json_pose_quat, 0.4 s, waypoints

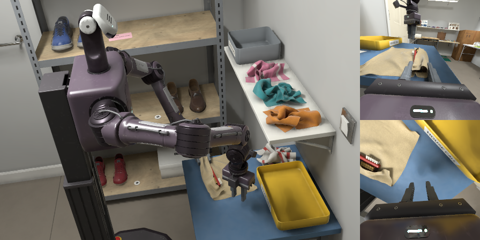R 487 -213 66, 0 0 -100, 71 -71 0, 30. L 401 70 12, 8 -100 0, -100 -8 0, 37. Base. Camera 240 -1318 1207, 4 82 -57, 99 -12 -9
{"right": {"position": [0.487, -0.213, 0.066], "rotation": [0.002, 0.923, 0.384, 0.001], "gripper": 0.030}, "left": {"position": [0.401, 0.070, 0.012], "rotation": [0.480, 0.521, -0.477, 0.520], "gripper": 0.037}, "base": [0.000, 0.000, 0.000]}

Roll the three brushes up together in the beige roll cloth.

{"left": {"position": [0.401, 0.070, 0.013], "rotation": [0.492, 0.529, -0.470, 0.507], "gripper": 0.034}}
